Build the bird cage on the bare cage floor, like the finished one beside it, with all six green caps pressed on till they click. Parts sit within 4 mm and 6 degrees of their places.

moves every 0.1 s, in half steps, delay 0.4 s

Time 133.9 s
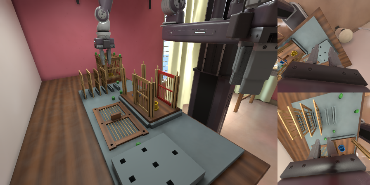C525 R451537428495600498586505551024e490419439 L550524308500600500475500403035e569405336

R500510503
hold
R502500501
hold
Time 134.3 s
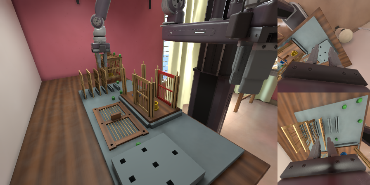C525 R444543437496600497586505551024e483426446 L550524308500600500475500403035e569405336

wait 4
R503498500
hold
hold
hold
R501512498
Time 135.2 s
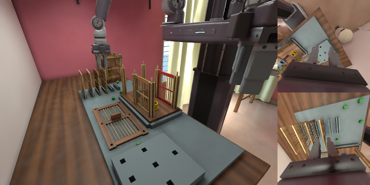C525 R444544437495600497586506551024e482427446 L550524308500600500475500403035e569405336

R501524498
R500526500
R500522500
R502516501
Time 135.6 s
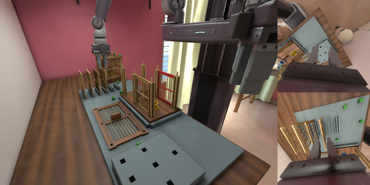C525 R444544437495600497586506551024e482427446 L550524308500600500475500403035e569405336

R502508501
hold
hold
R502498501500500500476
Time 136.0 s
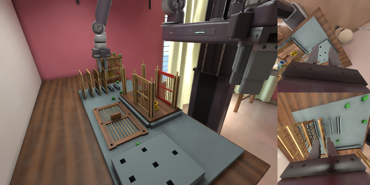C525 R444550437495600497586506551024e480431445 L550524308500600500475500403035e569405336

hold
hold
hold
hold
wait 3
